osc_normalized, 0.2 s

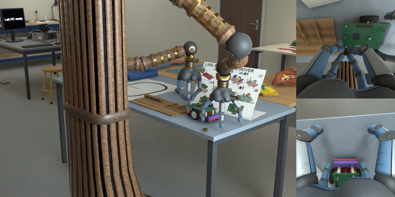R 499 -275 812, 0 0 -100, -66 75 0, 176, tips 0 -98 179, 98 0 179, 0 97 179, -98 0 179. L 476 -53 890, 0 0 -100, 67 -74 -1, 18, tips 0 18 179, 18 0 178, 0 -19 179, -19 0 179. Base. Camera -1030 -1512 1467, 61 74 -27, 77 -64 -1

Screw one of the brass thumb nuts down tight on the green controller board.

[0.000, 0.000, 0.000, 0.000, 0.000, 0.000, -0.80, 0.000, 0.000, 0.000, 0.000, 0.000, 0.000, 0.000, 0.000, 0.000, 0.000, 0.000, 0.000, -0.002, 0.001, 0.002, -0.004, -0.003, 0.001, 0.97, 0.000, 0.000, 0.000, 0.000, 0.000, 0.000, 0.000, 0.000, 0.000, 0.000, 0.000, 0.000, 0.000, 0.000, 0.000]
